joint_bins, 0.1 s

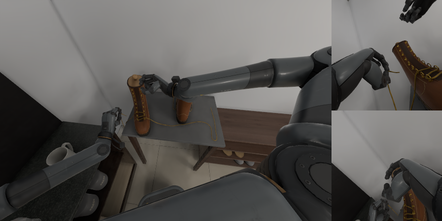R joints 84 80 -91 129 148 20 24, 547 -16 315, 7 97 -24, 99 -4 10, 3, tips 17 32 107, 25 60 109, 6 44 75, -13 40 67. L joints 26 63 -63 118 108 51 -47, 579 124 144, 83 -38 -41, -43 3 -90, 0, tips 17 -39 107, 24 -50 109, 6 -45 65, -13 -42 58. Torso joints 635. Base. Camera 124 -21 631, 62 -17 -76, -27 -96 0

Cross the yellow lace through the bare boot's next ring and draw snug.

116 125 129 127 125 138 133 9 128 128 128 128 128 128 128 128 128 128 128 128 128 122 132 131 146 135 117 0 128 128 128 128 128 128 128 128 128 128 128 128 128 128 128 128
